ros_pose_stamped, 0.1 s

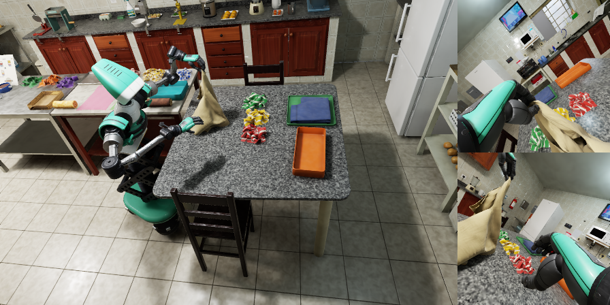R 532 -96 1025, 37 51 -77, 56 54 63, 60, tips 15 9 124, 21 84 125, 4 84 125, -12 85 122, -27 87 109. L 533 262 1205, 47 -7 -88, -87 14 -48, 0, tips 17 -49 121, 18 -62 126, 4 -55 124, -12 -53 122, -28 -54 109. Base. Camera 1044 -1476 2109, -18 72 -68, 98 12 -13
right_pose: {position: {x: 0.5323, y: -0.0963, z: 1.0254}, orientation: {x: 0.351, y: 0.874, z: 0.325, w: 0.083}}
right_gripper: {position: 0.0599}
right_thumb: {thumb_x: 0.0151, thumb_y: 0.0093, thumb_z: 0.1244}
right_index: {index_x: 0.0210, index_y: 0.0842, index_z: 0.1254}
right_middle: {middle_x: 0.0041, middle_y: 0.0842, middle_z: 0.1252}
right_ring: {ring_x: -0.0123, ring_y: 0.0853, ring_z: 0.1216}
right_little: {little_x: -0.0275, little_y: 0.0866, little_z: 0.1088}
left_pose: {position: {x: 0.5332, y: 0.2619, z: 1.2046}, orientation: {x: -0.630, y: 0.736, z: -0.186, w: 0.162}}
left_gripper: {position: 0.0000}
left_thumb: {thumb_x: 0.0172, thumb_y: -0.0491, thumb_z: 0.1210}
left_index: {index_x: 0.0176, index_y: -0.0624, index_z: 0.1264}
left_middle: {middle_x: 0.0035, middle_y: -0.0546, middle_z: 0.1241}
left_ring: {ring_x: -0.0120, ring_y: -0.0526, ring_z: 0.1217}
left_little: {little_x: -0.0278, little_y: -0.0543, little_z: 0.1091}
base: {forward: 0.0000, left: 0.0000, turn_left: 0.000}

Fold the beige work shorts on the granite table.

right_pose: {position: {x: 0.5320, y: -0.0964, z: 1.0256}, orientation: {x: 0.351, y: 0.874, z: 0.325, w: 0.083}}
right_gripper: {position: 0.0603}
right_thumb: {thumb_x: 0.0152, thumb_y: 0.0090, thumb_z: 0.1244}
right_index: {index_x: 0.0210, index_y: 0.0844, index_z: 0.1255}
right_middle: {middle_x: 0.0041, middle_y: 0.0844, middle_z: 0.1252}
right_ring: {ring_x: -0.0124, ring_y: 0.0851, ring_z: 0.1216}
left_pose: {position: {x: 0.5338, y: 0.2590, z: 1.2460}, orientation: {x: -0.628, y: 0.727, z: -0.209, w: 0.183}}
left_thumb: {thumb_x: 0.0200, thumb_y: -0.0749, thumb_z: 0.1053}
left_index: {index_x: 0.0198, index_y: -0.0371, index_z: 0.1154}
left_middle: {middle_x: 0.0041, middle_y: -0.0471, middle_z: 0.1198}
left_ring: {ring_x: -0.0121, ring_y: -0.0525, ring_z: 0.1217}
left_little: {little_x: -0.0277, little_y: -0.0551, little_z: 0.1091}
base: {forward: -0.0001, left: -0.0001, turn_left: 0.000}
